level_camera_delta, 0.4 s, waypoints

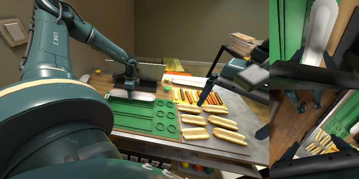R 221 207 151, 0 100 0, -67 0 74, 110. L -19 429 468, 0 100 1, 20 -1 98, 64. Base. Head 48 40. Camera 484, 0 64 77, 100 0 0

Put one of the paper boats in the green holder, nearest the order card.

L497509500500500500499 B500500500
